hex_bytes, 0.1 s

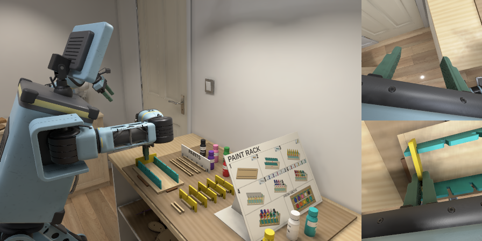R -190 582 1191, 0 100 -1, 55 -1 -84, 5. L -422 312 1470, 48 82 32, 13 29 -95, 70. Base. Camera 651, 0 30 95, 100 1 0

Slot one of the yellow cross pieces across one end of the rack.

80080182F800800800FFD8008008008008008005CC800800800
